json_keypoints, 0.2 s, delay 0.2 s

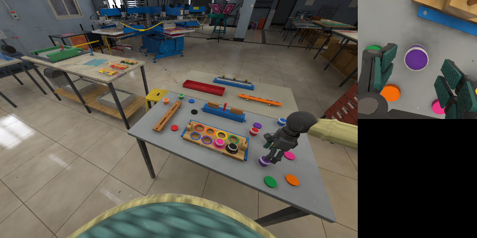R 580 -357 106, 0 2 -100, 98 -20 0, 72. Base. Head 14 43. Camera 130 18 680, 70 18 -69, 24 -97 0
{"arm": {"points": [579.6, -358.8, 226.1, 534.7, -347.7, 106.2, 624.7, -366.3, 106.0]}, "base": [0.0, 0.0, 0.000], "head": [0.244, 0.758]}

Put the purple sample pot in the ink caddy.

{"arm": {"points": [578.0, -365.2, 208.7, 533.1, -355.2, 88.7, 623.1, -373.7, 88.7]}, "base": [0.1, 0.0, 0.000]}
